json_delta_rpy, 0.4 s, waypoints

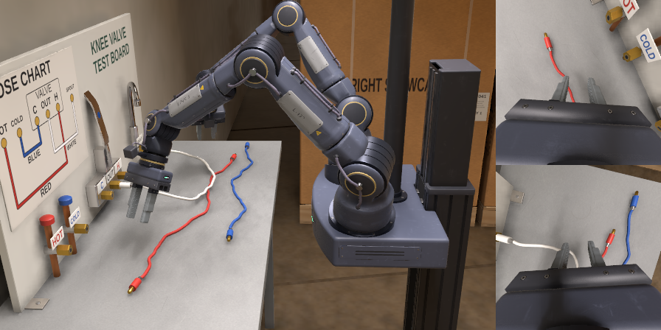R 530 -365 110, 16 -43 -89, -94 -34 0, 36. L 598 216 106, 25 41 -88, 86 -51 0, 36. Base. Camera 202 1351 701, 10 -92 -38, -99 -10 -3

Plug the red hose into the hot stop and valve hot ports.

{"right": {"position": {"x": -73.0, "y": -13.7, "z": -27.3}, "rotation": {"roll": 0.2, "pitch": 0.5, "yaw": -26.2}}, "left": {"position": {"x": -32.6, "y": 107.6, "z": -28.0}, "rotation": {"roll": -0.2, "pitch": 0.5, "yaw": 19.6}}, "base": {"forward": 0.0, "left": 0.1, "turn_left": 0.0}}
